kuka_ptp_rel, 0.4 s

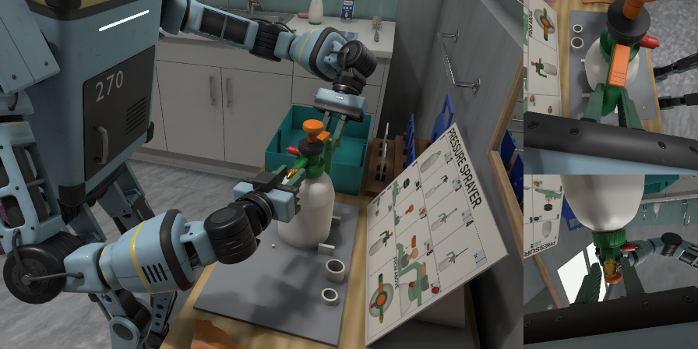R joints 31 20 -18 98 103 -56 -77, 483 -60 222, 25 97 0, -96 25 -14, 30. L joints 80 31 -64 76 -76 80 -68, 527 103 208, -17 -63 -76, -97 26 0, 21. Torso joints 491. Base. Camera 610 -708 651, -23 80 -55, 96 29 1

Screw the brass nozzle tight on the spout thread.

R: PTP_REL {A1 -0.25, A2 0.19, A3 0.00, A4 0.36, A5 -0.43, A6 0.49, A7 0.63}
R: GRIP(7.7)
L: GRIP(8.3)
